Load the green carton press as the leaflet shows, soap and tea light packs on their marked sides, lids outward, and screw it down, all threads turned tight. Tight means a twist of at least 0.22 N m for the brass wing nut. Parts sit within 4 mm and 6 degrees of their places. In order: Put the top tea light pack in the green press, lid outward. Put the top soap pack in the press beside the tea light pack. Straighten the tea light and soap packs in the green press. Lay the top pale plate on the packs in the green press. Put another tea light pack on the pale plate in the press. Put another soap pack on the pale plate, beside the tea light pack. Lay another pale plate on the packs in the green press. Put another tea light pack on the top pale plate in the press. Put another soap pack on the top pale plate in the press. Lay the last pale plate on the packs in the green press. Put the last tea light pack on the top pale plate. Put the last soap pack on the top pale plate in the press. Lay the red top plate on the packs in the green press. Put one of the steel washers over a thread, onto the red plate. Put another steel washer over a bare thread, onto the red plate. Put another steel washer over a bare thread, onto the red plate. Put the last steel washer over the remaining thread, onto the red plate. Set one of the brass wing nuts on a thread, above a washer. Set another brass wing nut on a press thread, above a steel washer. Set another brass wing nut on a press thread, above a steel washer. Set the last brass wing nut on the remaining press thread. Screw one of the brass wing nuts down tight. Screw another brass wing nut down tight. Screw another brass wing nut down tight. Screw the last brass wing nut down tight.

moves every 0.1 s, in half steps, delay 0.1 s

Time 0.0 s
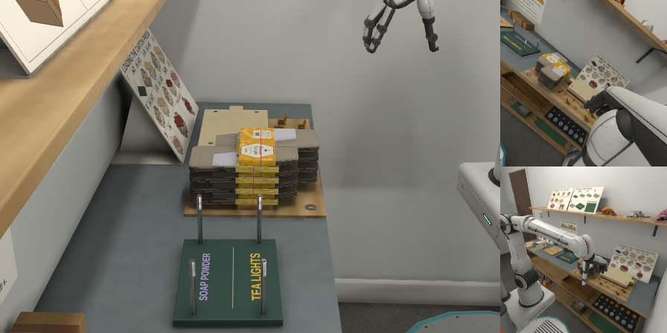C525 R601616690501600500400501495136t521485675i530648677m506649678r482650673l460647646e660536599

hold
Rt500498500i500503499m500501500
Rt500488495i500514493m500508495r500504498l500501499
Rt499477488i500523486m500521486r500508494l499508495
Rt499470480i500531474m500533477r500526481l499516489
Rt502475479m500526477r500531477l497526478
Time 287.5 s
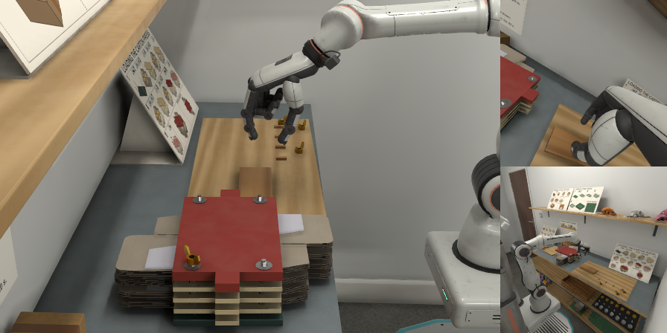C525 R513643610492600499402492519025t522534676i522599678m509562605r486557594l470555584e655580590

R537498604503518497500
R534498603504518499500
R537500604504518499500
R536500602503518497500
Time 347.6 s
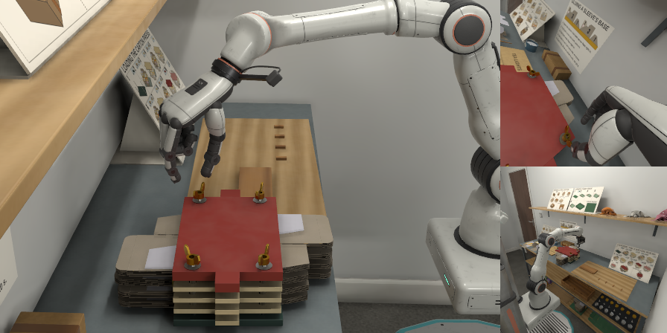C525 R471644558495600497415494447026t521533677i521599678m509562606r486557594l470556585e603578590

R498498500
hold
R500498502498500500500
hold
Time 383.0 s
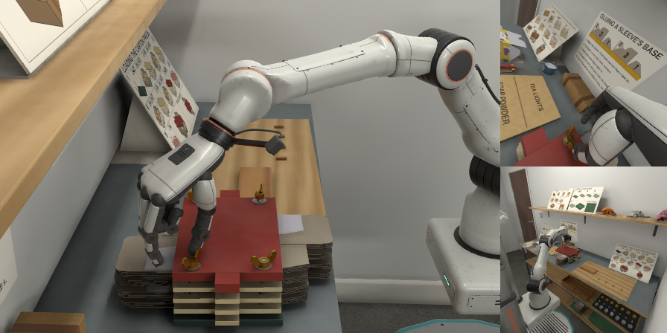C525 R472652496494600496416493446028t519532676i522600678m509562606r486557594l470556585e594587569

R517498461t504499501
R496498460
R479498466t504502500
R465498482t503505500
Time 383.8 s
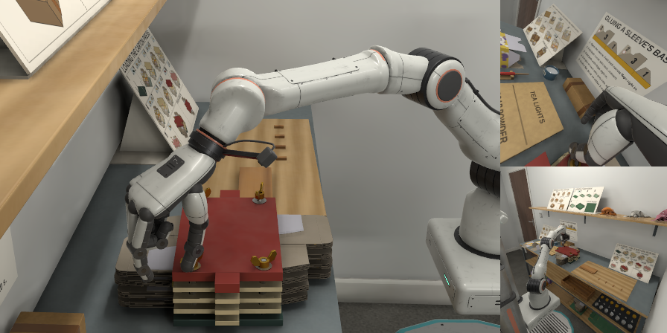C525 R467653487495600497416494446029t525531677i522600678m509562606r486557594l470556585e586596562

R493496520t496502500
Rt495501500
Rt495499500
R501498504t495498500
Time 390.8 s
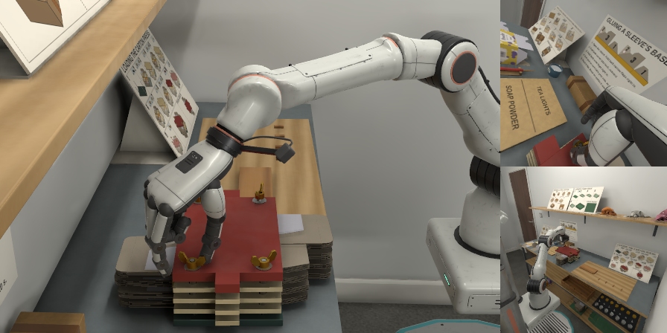C525 R474653491495600497417494444036t518524677i522600678m509562606r486557594l470556585e593589566

R500498477t518529495
Rt519531494
Rt519533493
Rt520535493
Rt520537492
R503498481t520539491
R507498486t521540491
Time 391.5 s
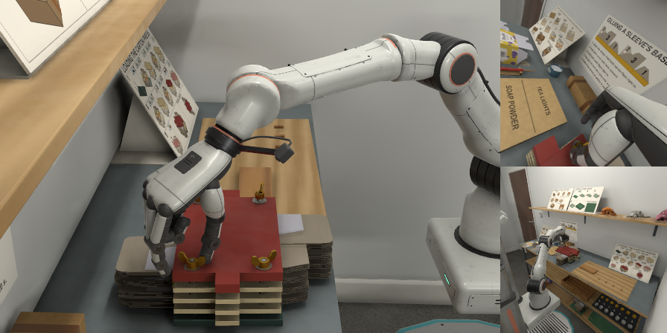C525 R474653491495600498417494444036t519524677i522600678m509562606r486557594l470556585e592589566

R510498491t521541490
R509494496
R508488498t520536489
R505478495t518534489
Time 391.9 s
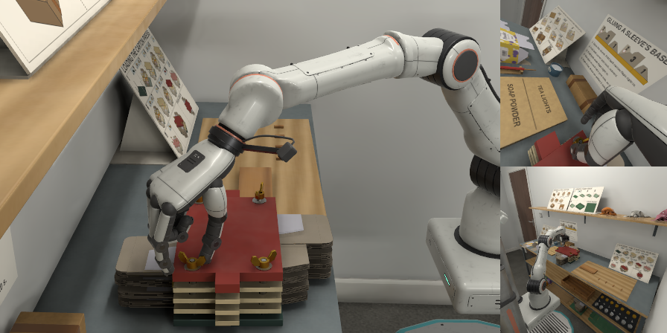C525 R475653493495600497417494444027t523533677i522600678m509562606r486557594l470556585e594587567

R504462491
R506442492t514530490
R511434501t513529491
R521460536t507520493
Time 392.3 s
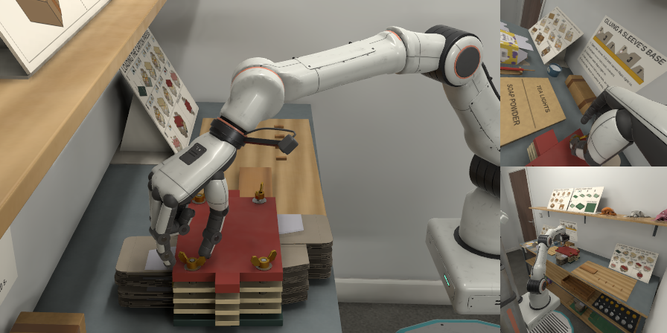C525 R476648494494600497417493445017t531543674i522600678m509562606r486557594l470556585e596586568

R530492577t488481507
R537494596t484471509
R538496592t487475507
R538498592t494487502
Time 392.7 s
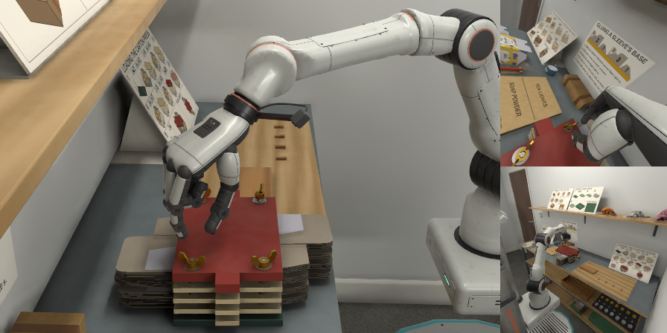C525 R482644509494600496416492446019t525541676i522600678m509562606r486557594l470556585e607577578

R536498594
R536498594t499498500
R538498593
R538498593
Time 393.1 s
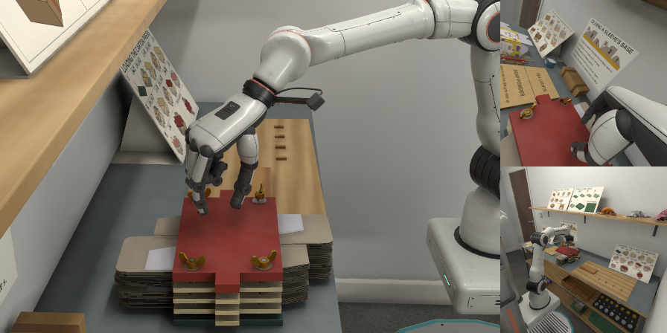C525 R490644530493600495416492446027t522533677i522600678m509562606r486557594l470556585e619572587

R538498592
R536500592
R535500588
R527498567
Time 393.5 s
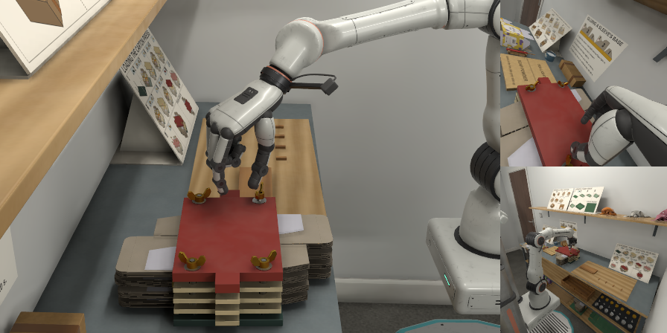C525 R497644550493600495416492446027t522533677i522600678m509562606r486557594l470556585e630570591

R520498545
R510498524
hold
hold
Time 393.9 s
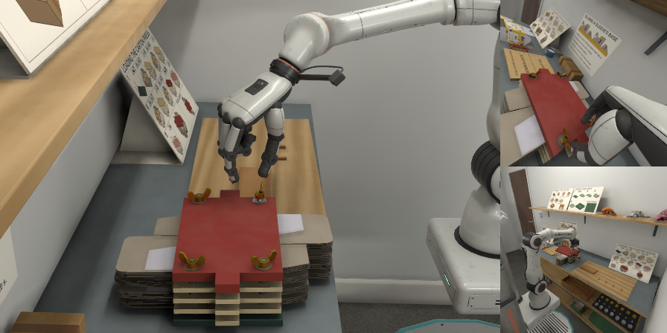C525 R501644558494600495416492446027t522533677i522600678m509562606r486557594l470556585e632570592

hold
hold
hold
R484500494
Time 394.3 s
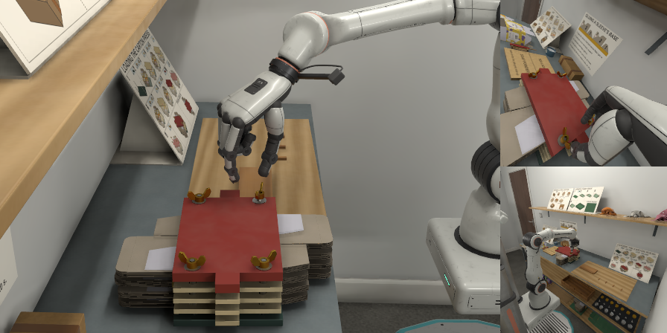C525 R501644558495600496416493446027t522533677i522600678m509562606r486557594l470556585e632570592

R470504487
R474516488
R484526494
R493530498
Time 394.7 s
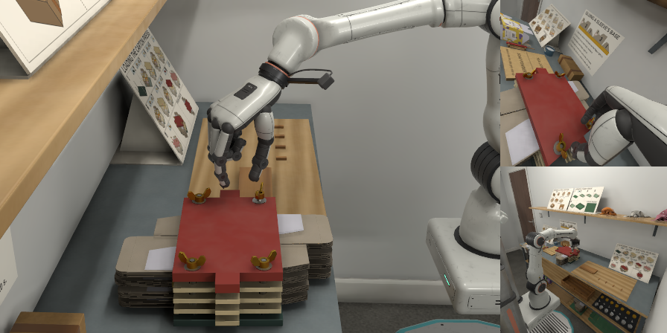C525 R495647556495600496416494446027t522533677i522600678m509562606r486557594l470556585e626571591

R502526501
R514514507
R523504509
R532498504
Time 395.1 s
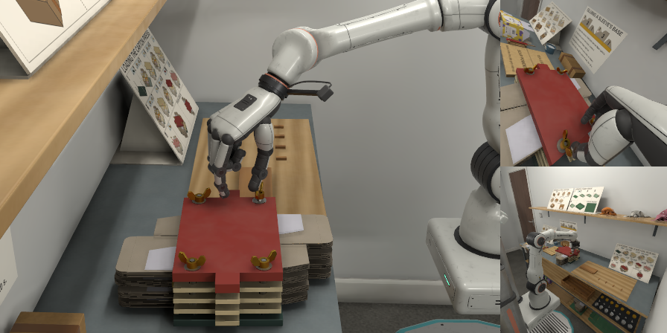C525 R497651556495600496416493446026t521534676i522600678m509562606r486557594l470556585e626571591

R540498494
R536500479
R527500466t501497501
R508498459
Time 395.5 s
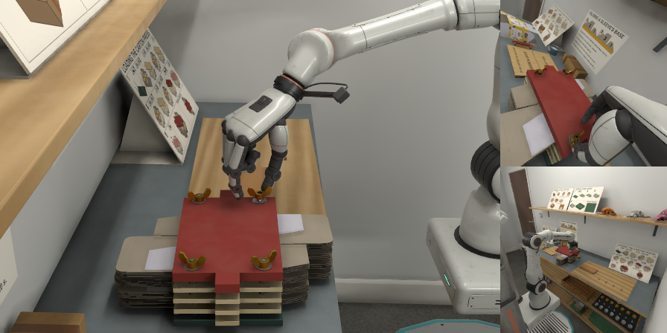C525 R504651553494600496416493446028t519532677i522600678m509562606r486557594l470556585e634569592

R489498457t503500500
R471500468
R461500485t503504499
R460498506t502505499
